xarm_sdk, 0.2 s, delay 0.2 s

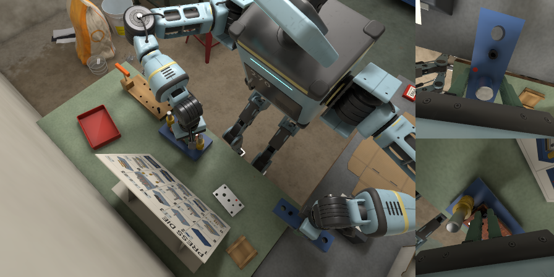R 420 -101 73, 0 -1 -100, 93 -36 0, 12. L 360 387 85, 1 0 -100, 99 11 1, 56. Base. Camera 690 226 938, -34 -29 -89, -72 70 4
right.set_servo_cartesian([419.6, -100.5, 72.5, -180.0, 0.5, 68.6])
right.set_gripper_position(93)
left.set_servo_cartesian([359.7, 387.1, 85.0, 179.5, 0.2, 96.5])
left.set_gripper_position(432)
base.move(0.0, 0.0, 0.0)

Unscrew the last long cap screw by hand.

right.set_servo_cartesian([418.7, -101.5, 71.2, -179.9, 0.5, 51.5])
right.set_gripper_position(171)
left.set_servo_cartesian([359.6, 385.8, 94.5, 179.3, 0.2, 96.5])
left.set_gripper_position(355)
base.move(0.1, 0.0, 0.0)
